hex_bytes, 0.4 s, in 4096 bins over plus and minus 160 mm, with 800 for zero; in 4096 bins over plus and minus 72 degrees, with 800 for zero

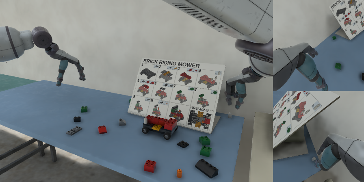R 451 367 907, -1 100 0, -29 0 96, 13, tips 21 34 153, 23 81 155, 9 54 92. L -345 284 1050, -1 100 0, -64 -1 -77, 119, tips 21 14 152, 30 -130 154, 6 -130 154. Base. Camera 447, 0 31 95, 100 1 0

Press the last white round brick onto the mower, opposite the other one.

7EE82984D7F87FE7F4E3C800800800800800800800800800800800800800800800000800800800800800800800800800800800800
